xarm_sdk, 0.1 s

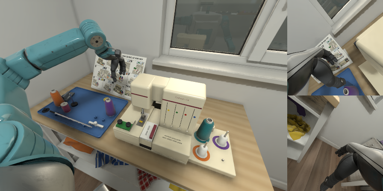R 341 -361 678, 0 0 -100, 100 0 0, 96, tips 15 -12 123, 21 106 124, 4 106 125. L 452 502 1065, -1 0 -100, -91 -42 1, 59, tips 15 -10 124, 24 -84 125, 6 -84 125. Base. Head 43 37. Camera 147 59 1340, 59 54 -60, 68 -74 0
right.set_servo_cartesian([341.2, -360.9, 678.0, 180.0, 0.0, 90.1])
right.set_gripper_position(850)
right.move_thumb(15.0, -12.0, 123.1)
right.move_index(21.2, 105.6, 124.2)
right.move_middle(4.0, 106.3, 125.3)
left.set_servo_cartesian([452.3, 502.5, 1065.4, 179.5, 0.4, -64.9])
left.set_gripper_position(522)
left.move_thumb(15.3, -9.9, 124.3)
left.move_index(23.9, -84.0, 125.3)
left.move_middle(6.1, -83.8, 125.2)
base.move(0.0, 0.0, 0.0)
head.move(42.6, 36.9)

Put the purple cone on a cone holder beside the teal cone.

right.set_servo_cartesian([341.1, -360.7, 677.9, 180.0, 0.1, 90.1])
left.set_servo_cartesian([430.3, 534.0, 1024.5, 179.6, 0.2, -61.1])
left.set_gripper_position(521)
left.move_thumb(15.3, -10.3, 124.3)
left.move_index(23.9, -84.6, 125.3)
left.move_middle(6.0, -83.7, 125.2)
